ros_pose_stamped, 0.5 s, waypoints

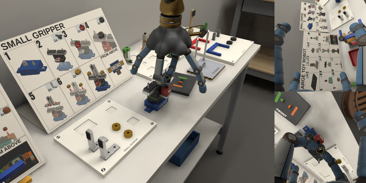R 663 -152 971, 0 1 -100, -23 97 1, 23, tips 0 -21 163, 119 0 175, 0 21 163, -118 0 176. L 659 499 1186, 51 -70 -50, -86 -48 -19, 195, tips 0 110 179, 110 0 179, 0 -110 179, -110 0 179. Camera 297 391 1387, 55 -60 -58, -75 -67 -1
right_pose: {position: {x: 0.6633, y: -0.1522, z: 0.9710}, orientation: {x: 0.116, y: -0.993, z: -0.003, w: 0.001}}
right_gripper: {position: 0.0228}
right_thumb: {thumb_x: 0.0000, thumb_y: -0.0215, thumb_z: 0.1628}
right_index: {index_x: 0.1186, index_y: -0.0001, index_z: 0.1752}
right_middle: {middle_x: 0.0000, middle_y: 0.0210, middle_z: 0.1629}
right_ring: {ring_x: -0.1184, ring_y: 0.0002, ring_z: 0.1760}
left_pose: {position: {x: 0.6585, y: 0.4987, z: 1.1858}, orientation: {x: 0.724, y: -0.476, z: 0.467, w: 0.178}}
left_gripper: {position: 0.1954}
left_thumb: {thumb_x: 0.0000, thumb_y: 0.1098, thumb_z: 0.1788}
left_index: {index_x: 0.1099, index_y: 0.0000, index_z: 0.1788}
left_middle: {middle_x: 0.0000, middle_y: -0.1099, middle_z: 0.1788}
left_ring: {ring_x: -0.1099, ring_y: 0.0000, ring_z: 0.1788}

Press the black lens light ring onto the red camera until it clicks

right_pose: {position: {x: 0.6663, y: -0.1576, z: 0.9578}, orientation: {x: 0.133, y: -0.991, z: -0.003, w: 0.000}}
right_gripper: {position: 0.0080}
right_thumb: {thumb_x: 0.0000, thumb_y: -0.0181, thumb_z: 0.1600}
right_index: {index_x: 0.1189, index_y: -0.0001, index_z: 0.1750}
right_middle: {middle_x: -0.0004, middle_y: 0.0158, middle_z: 0.1601}
right_ring: {ring_x: -0.1183, ring_y: 0.0002, ring_z: 0.1761}
left_pose: {position: {x: 0.6587, y: 0.4990, z: 1.1857}, orientation: {x: 0.724, y: -0.476, z: 0.467, w: 0.177}}
